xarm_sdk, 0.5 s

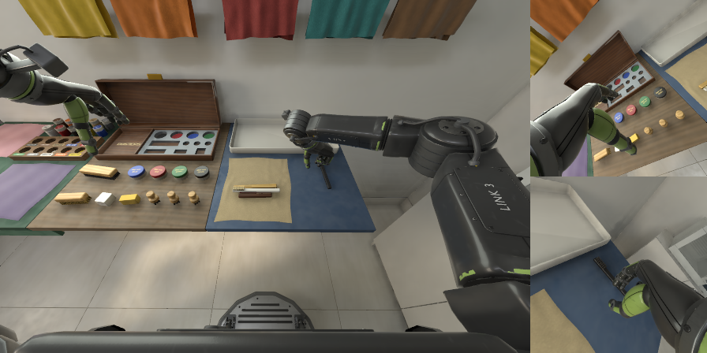R 566 -177 869, 1 0 -100, 36 -93 0, 26, tips 15 26 125, 24 67 125, 6 67 125, -10 40 66, -21 39 59. L 442 361 1088, 0 0 -100, -100 0 0, 96, tips 15 12 123, 21 -106 124, 4 -106 125, -13 -107 122, -28 -104 102. Base. Head 0 49. Camera 101 2 1329, 66 0 -75, 0 -100 0
right.set_servo_cartesian([565.5, -176.5, 869.0, -180.0, -0.5, 21.3])
right.set_gripper_position(228)
right.move_thumb(15.2, 26.4, 124.6)
right.move_index(23.8, 67.2, 125.1)
right.move_middle(6.3, 67.1, 125.0)
right.move_ring(-9.9, 40.0, 66.1)
right.move_little(-21.5, 38.9, 59.3)
left.set_servo_cartesian([441.6, 360.8, 1088.3, 179.9, -0.1, -89.9])
left.set_gripper_position(850)
left.move_thumb(15.0, 12.0, 123.1)
left.move_index(21.1, -105.7, 124.2)
left.move_middle(4.0, -106.2, 125.3)
left.move_ring(-12.5, -106.9, 121.5)
left.move_little(-28.1, -104.4, 102.2)
base.move(0.0, 0.0, 0.0)
head.move(0.1, 48.7)

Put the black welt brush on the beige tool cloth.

right.set_servo_cartesian([584.8, -227.0, 855.7, -179.8, -0.4, 6.4])
right.set_gripper_position(225)
right.move_thumb(15.3, 26.4, 124.6)
right.move_index(24.1, 66.5, 125.0)
right.move_middle(6.3, 66.9, 125.0)
right.move_ring(-10.0, 40.0, 65.7)
right.move_little(-20.9, 38.8, 58.6)
left.set_servo_cartesian([441.6, 361.1, 1088.1, 179.9, -0.1, -89.9])
base.move(-0.1, 0.0, 0.0)
